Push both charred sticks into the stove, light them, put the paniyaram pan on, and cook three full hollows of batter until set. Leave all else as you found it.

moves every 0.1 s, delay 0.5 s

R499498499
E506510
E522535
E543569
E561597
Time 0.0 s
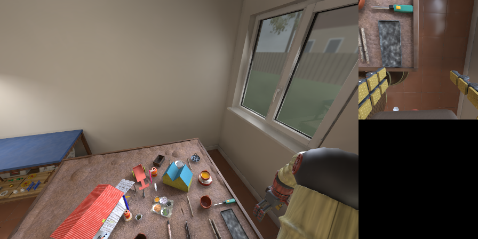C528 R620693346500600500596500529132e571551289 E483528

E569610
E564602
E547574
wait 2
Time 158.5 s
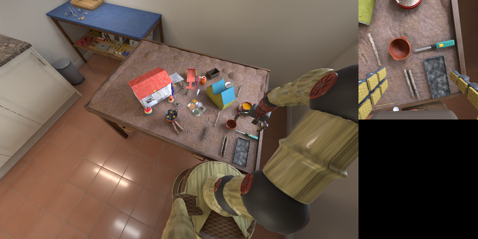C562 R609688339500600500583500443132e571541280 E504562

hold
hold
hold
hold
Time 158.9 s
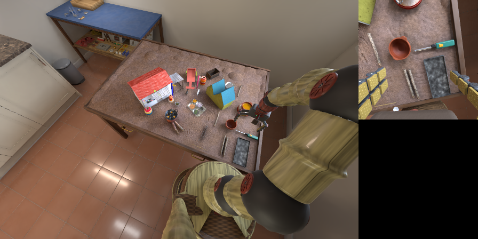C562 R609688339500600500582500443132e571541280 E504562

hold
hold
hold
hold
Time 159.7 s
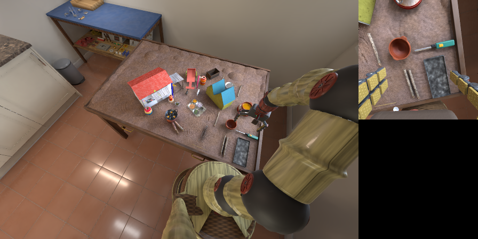C562 R609688339500600500582500443132e571541280 E504562

hold
hold
hold
hold
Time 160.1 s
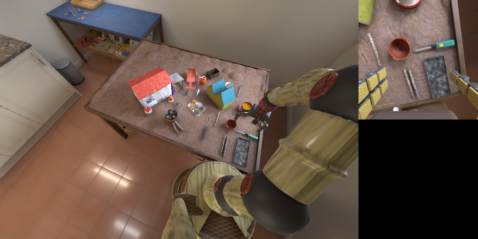C562 R609688339500600500582500443132e571541280 E504562

hold
hold
hold
hold
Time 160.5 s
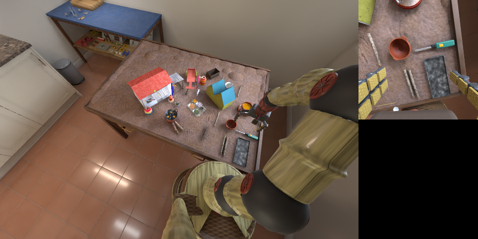C562 R609688339500600500582500443132e571541280 E504562

hold
hold
hold
hold
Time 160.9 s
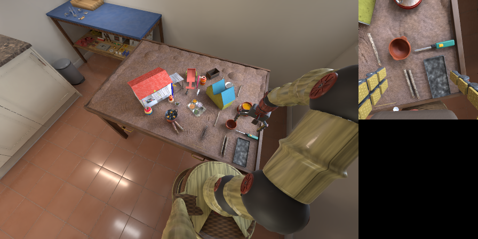C562 R609688339500600500582500443132e571541280 E504562

hold
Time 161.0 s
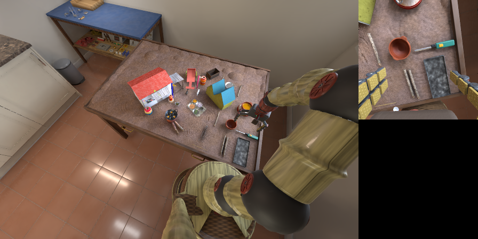C562 R609688339500600500582500443132e571541280 E504562

hold
hold
hold
hold
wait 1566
done
